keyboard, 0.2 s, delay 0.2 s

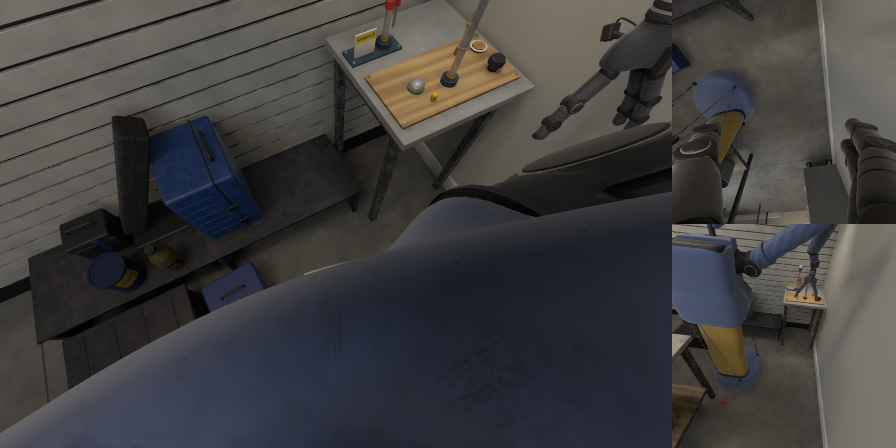R 509 443 386, 4 96 -29, 99 0 14, 152, tips 0 -93 177, 15 91 178, -15 90 178. Base. Head -26 69. Camera 1427, 0 93 36, 100 0 0

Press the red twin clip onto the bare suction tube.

B 0 0 -5.2
